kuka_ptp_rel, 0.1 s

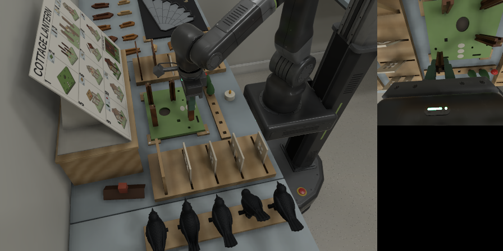R joints -26 19 95 0 66 25, 451 117 113, 0 0 -100, 2 -100 0, 17. Torso joints 326. Base. Camera 569 724 763, -11 -62 -77, -98 20 -2

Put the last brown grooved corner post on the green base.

PTP_REL {A1 1.32, A2 1.20, A3 -1.24, A4 0.00, A5 0.04, A6 -1.32}
GRIP(0.0)
